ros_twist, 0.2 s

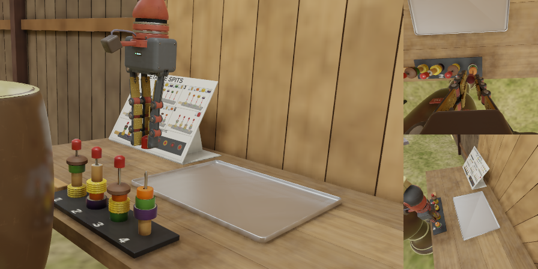R 334 -156 206, 1 2 -100, -1 -100 -2, 20. Base. Camera -137 -728 372, 72 66 -21, 69 -73 5

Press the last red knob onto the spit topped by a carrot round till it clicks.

twist: {linear: {x: -0.013, y: -0.020, z: 0.002}, angular: {x: 0.00, y: 0.00, z: 0.00}}
gripper: {position: 0.012}
cmd_vel: {linear: {x: 0.000, y: 0.000}, angular: {z: 0.00}}
